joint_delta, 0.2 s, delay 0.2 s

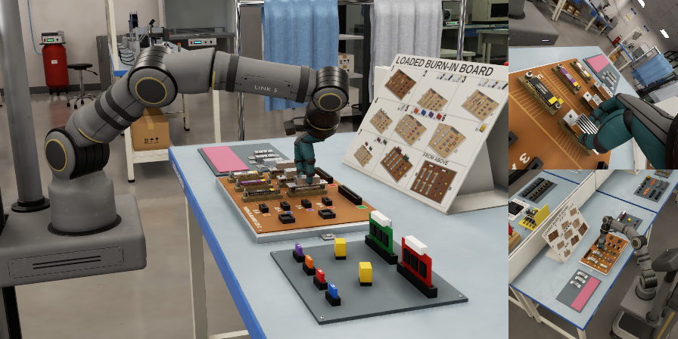R joints 48 48 37 60 8 90 -110, 502 -140 854, 2 0 -100, 0 100 0, 18, tips 13 23 104, 18 53 105, 4 54 106. Torso joints 395. Base. Camera 119 -1230 1185, 24 94 -26, 97 -25 -3

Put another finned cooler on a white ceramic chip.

R502503499510499489495485t504529487i499481493m500489495
